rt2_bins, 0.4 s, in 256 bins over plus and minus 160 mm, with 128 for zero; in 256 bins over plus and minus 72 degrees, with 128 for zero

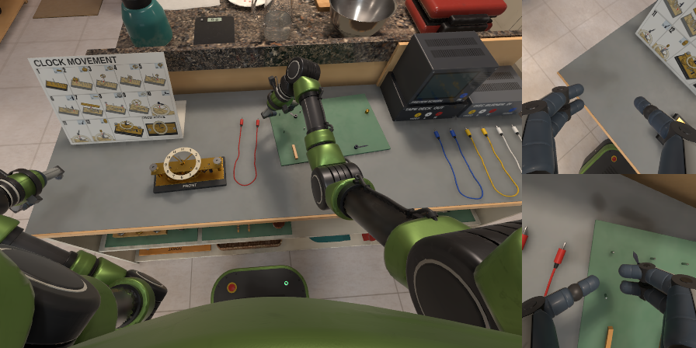R 710 -118 70, 34 -8 -94, 33 -92 20, 23, tips 0 -20 129, 12 20 131, -12 20 131. L 388 535 215, 39 38 -84, 70 -71 0, 67, tips 0 43 145, 12 -41 147, -12 -41 147. Base. Camera 96 -3 802, 44 -3 -90, -7 -100 0

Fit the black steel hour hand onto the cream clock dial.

0 136 95 122 136 143 87 208 128 128 128 128 128 128 128 128 128 128 128 128 128 128 128 121 128 128 128 128 128 128 128 128 128 128 128 128
